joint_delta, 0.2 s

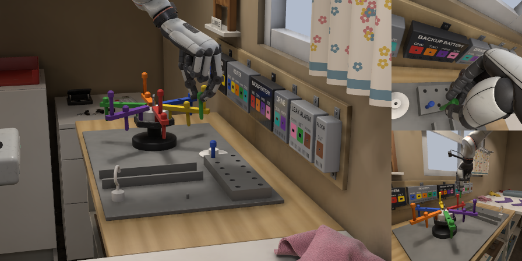R joints 15 7 103 -34 42 27, 649 -187 211, 1 -1 -100, 79 -61 1, 7, tips 22 52 177, 34 78 178, 9 82 179, -14 61 80, -31 60 73. Torso joints 443. Base. Camera 243 -1760 583, 23 93 -28, 97 -24 0

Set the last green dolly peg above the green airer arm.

R456447519459570535493t500510497i499496498m500493497r500501500l500500499 B500500500
